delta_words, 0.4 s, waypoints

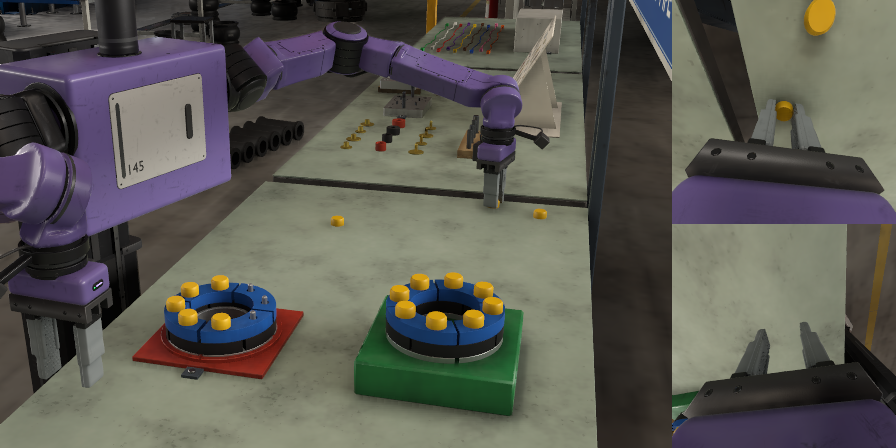R -293 480 804, 0 100 0, -95 0 32, 44. L 324 578 1632, 1 100 0, -50 0 -87, 25. Base. Camera 595, 0 36 93, 100 0 0

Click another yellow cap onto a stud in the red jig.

R right 0 L left 12 up 55 near 17 tipaway 0 close 25 B500500500
